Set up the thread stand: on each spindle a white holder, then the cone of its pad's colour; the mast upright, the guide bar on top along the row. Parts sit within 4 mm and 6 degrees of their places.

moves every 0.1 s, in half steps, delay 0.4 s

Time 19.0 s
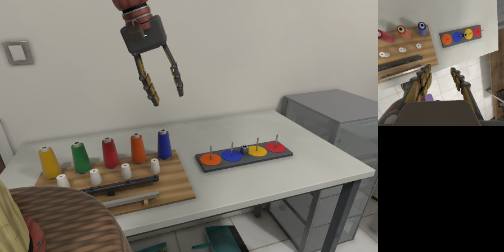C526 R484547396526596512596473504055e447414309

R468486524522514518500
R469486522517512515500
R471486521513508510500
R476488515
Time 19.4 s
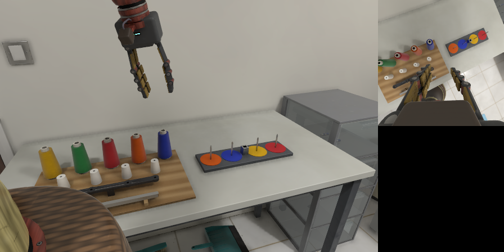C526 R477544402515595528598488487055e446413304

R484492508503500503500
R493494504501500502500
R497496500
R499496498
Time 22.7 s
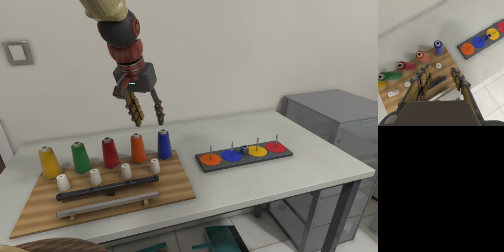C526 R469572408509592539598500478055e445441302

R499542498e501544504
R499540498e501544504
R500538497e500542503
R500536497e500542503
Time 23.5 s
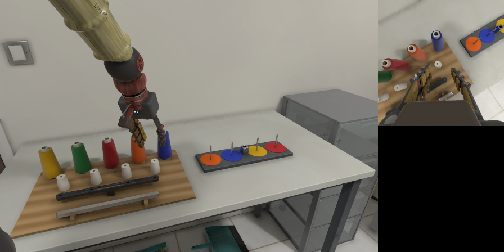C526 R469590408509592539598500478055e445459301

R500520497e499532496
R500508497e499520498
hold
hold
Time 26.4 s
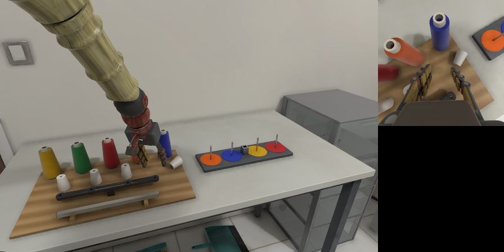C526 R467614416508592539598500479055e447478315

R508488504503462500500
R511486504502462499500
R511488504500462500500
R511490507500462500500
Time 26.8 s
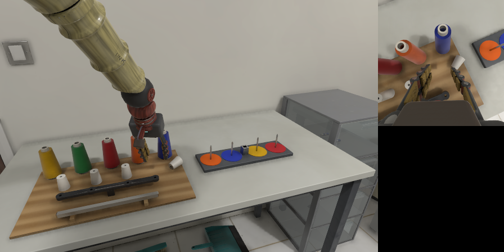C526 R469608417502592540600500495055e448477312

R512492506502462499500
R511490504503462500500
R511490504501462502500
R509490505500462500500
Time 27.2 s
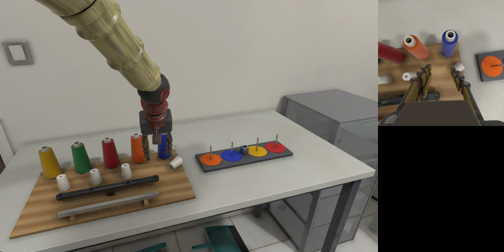C526 R472606418491592539597500523055e451479312

R511490507502462499500
R509492505502462499500
R511492504503462500500
R512492506501464502500
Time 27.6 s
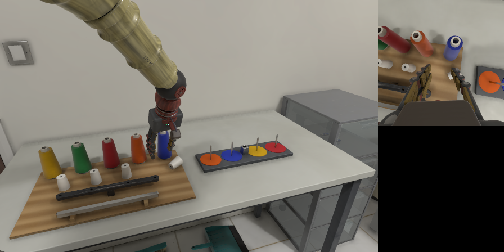C526 R474605420479591535587500550055e455482316

R512492506500464500500
R511492504500462500500
R511492504502462499500
R511492504503462500500
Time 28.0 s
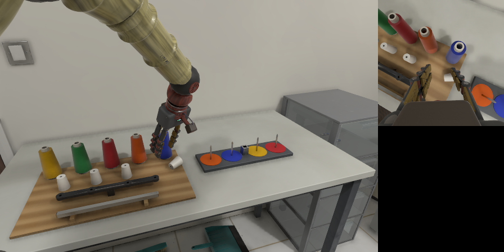C526 R477604421470591528569500573055e460485321

R511494504501462502500
R511494507500464500500
R511494507500464500500
R510494502500462500500
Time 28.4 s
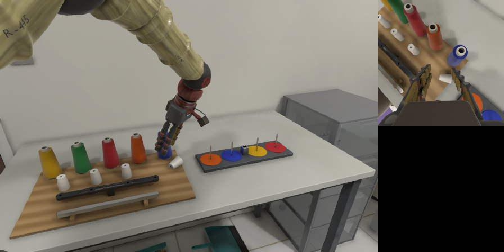C526 R480603423464591519546500589055e464488328

R511494504502462499500
R512494506503462500500
R512494506501462502500
R511494504500464500500
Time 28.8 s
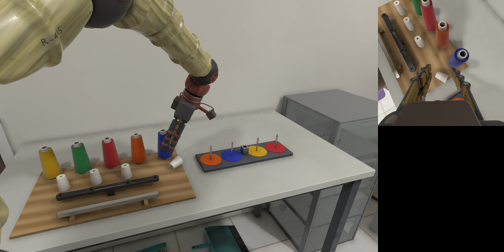C526 R483602425459591508519500598055e468492335

R511496504500464500500
R511496504500462500500
R514496504500462500500
R514496504500464500500
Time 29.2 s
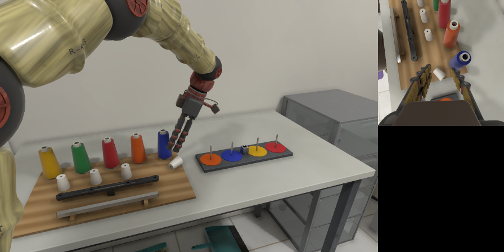C526 R486602426458591496490500599055e471497342

R514500504500468500500
R511502504500472500500
R510508502503480500500
R507514502503490500500
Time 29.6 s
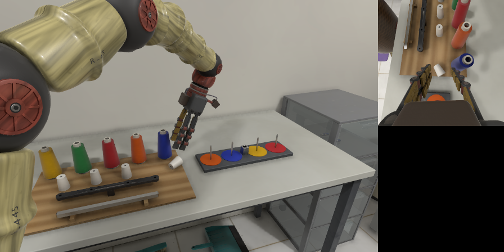C526 R489601428461591484462500593055e473502349

R504512499500496500500
R499508496
R496504495
R496500495
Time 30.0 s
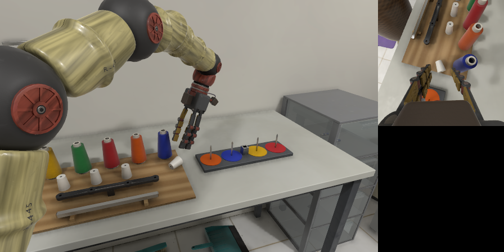C526 R491603429465591476444500583055e474506354

hold
hold
R495498494502500496500
R491496489506498492500
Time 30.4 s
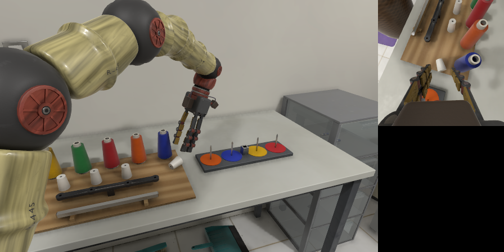C526 R492606429465590475442500582055e475508355

R486494486511496486500
R487494485516494479500
R486496483518492475500
R485496484521490472500
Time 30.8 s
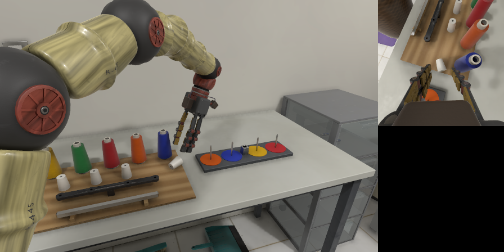C526 R492606429466591476442500582055e474507354

R486496483523490471500
R486496483523492471500
R486496483524492473500
R485496484524492473500
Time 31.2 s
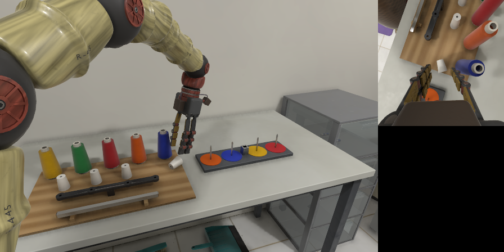C526 R489606426480597485439500579055e467498345

R485496484524492473500
R487496485524492473500
R486496483525492474500
R486496483524492475500
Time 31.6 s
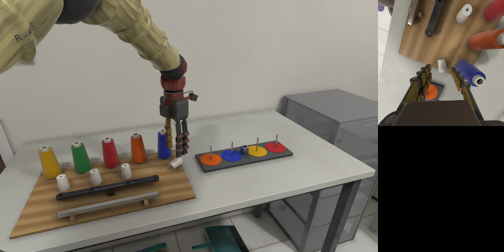C526 R486606423501600502433499574055e457489332

R487496485522492479500
R487498487517494483500
R487500487512496490500
R486504486508498494500
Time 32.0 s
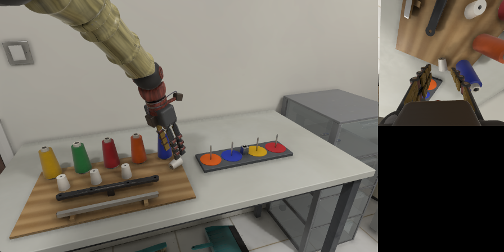C526 R483605420521595521428500570055e449485318

R491506489
R496506493
R500502497
hold
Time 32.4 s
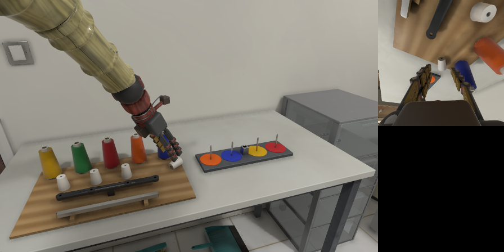C526 R480606418531588535425500566055e445485308

R499498498
hold
hold
hold
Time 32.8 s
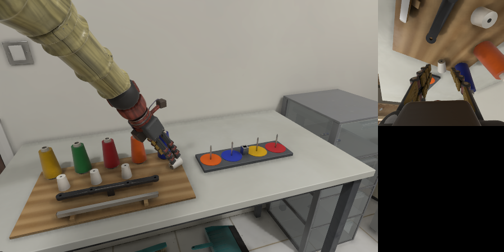C526 R479607416532587537425500566055e444485307

R504506505
R507518512500498500500
R512534518
R516540520
R515538516
R513528513502500499500
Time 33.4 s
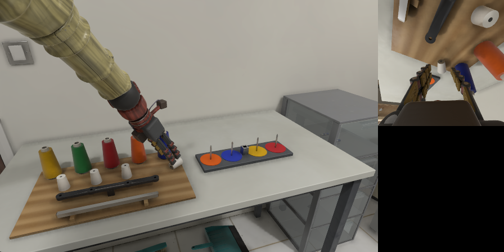C526 R479609417532588536425500566055e444486308

R508518506
R504512505
hold
hold
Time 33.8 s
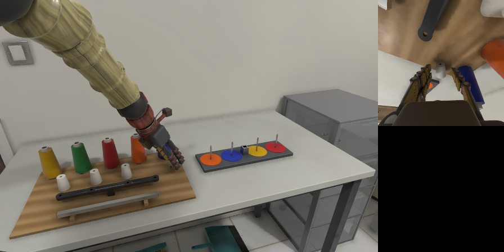C526 R482618422531588536424500565055e446490315

hold
R502500499500500500468
R503502500
hold
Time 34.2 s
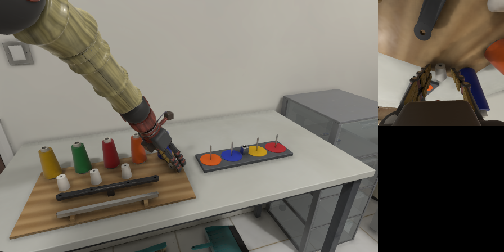C526 R483620423532588537424500565055e447492318

R500504500
hold
R499504498
R499504496501500502500
hold
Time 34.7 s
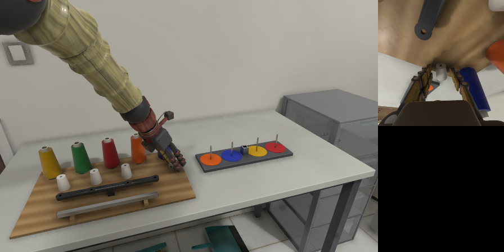C526 R483620423532588536424501565048e447492319

hold
R499502496
R499496496501500502490
R497486497501500502495e499500493
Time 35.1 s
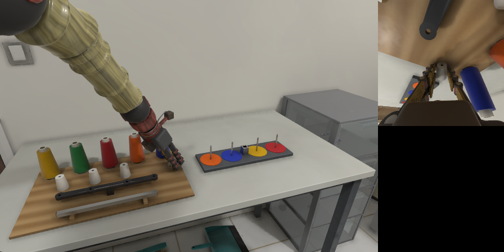C526 R483620423532587537424501565031e447493319

R500466497e497494487
R504452499498502501494e498486488
R509458498494510505500
R512472498489516512500
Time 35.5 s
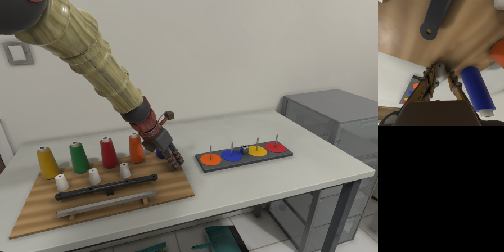C526 R483620423532587537424500565029e447492318

R511480501486520514500
R513482500484524518500
R512484498484526518500
R512484498485526520500
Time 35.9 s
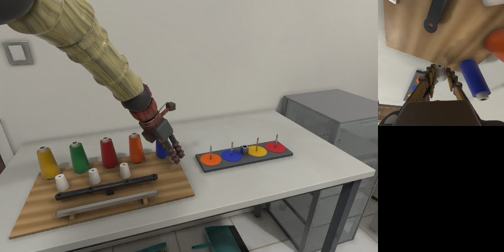C526 R485612423531589533427500569029e447490316

R513484500486528521500
R513486500486528521500
R513488500488526523500
R513488500491526523500
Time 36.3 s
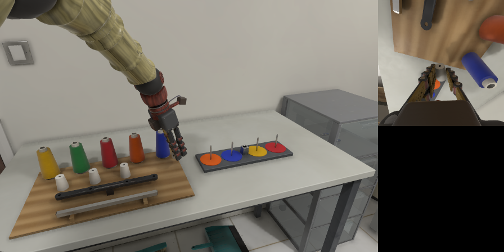C526 R487609423523596517441500581029e450488323

R516486500491526523500
R513486500492526522500
R513488500493526523500
R516488500495526525500
